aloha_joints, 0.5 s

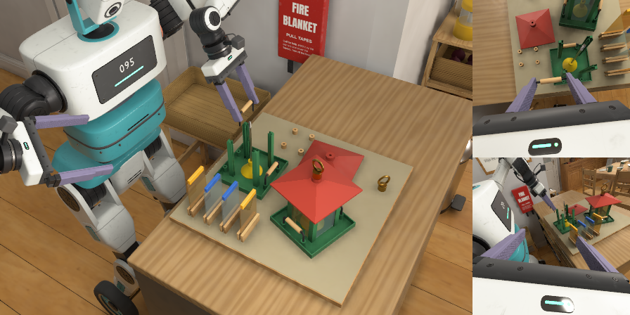R joints -7 54 56 137 -44 90 -3, 256 -216 1145, 23 88 -41, 86 -38 -33, 128. L joints 131 49 -108 139 -87 80 92, 375 180 1028, 41 4 -91, 8 -100 0, 73. Torso joints 346. Base. Camera 1001 -635 1878, -45 54 -71, 80 60 -5
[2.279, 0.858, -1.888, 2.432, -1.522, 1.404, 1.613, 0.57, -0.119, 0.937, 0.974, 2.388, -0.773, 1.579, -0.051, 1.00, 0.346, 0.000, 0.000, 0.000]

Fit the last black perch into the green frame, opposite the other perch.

[2.101, 0.530, -1.949, 2.393, -1.733, 1.309, 1.939, 0.50, -0.120, 0.935, 0.974, 2.389, -0.773, 1.579, -0.052, 1.00, 0.346, 0.000, 0.000, 0.000]
